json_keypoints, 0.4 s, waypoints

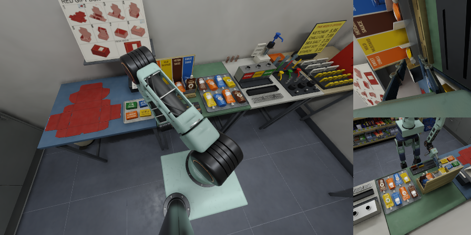R 550 122 82, 95 0 -31, -31 -1 -95, 41. Base. Camera -15 121 756, 49 -10 -87, -20 -98 0
{"arm": {"points": [435.3, 122.2, 118.8, 558.8, 122.2, 110.9, 540.2, 121.8, 53.2]}, "base": [0.0, 0.0, 0.000]}

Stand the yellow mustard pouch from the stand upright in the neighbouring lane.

{"arm": {"points": [452.8, 122.3, 114.5, 571.2, 122.4, 90.6, 562.7, 122.3, 64.3]}}
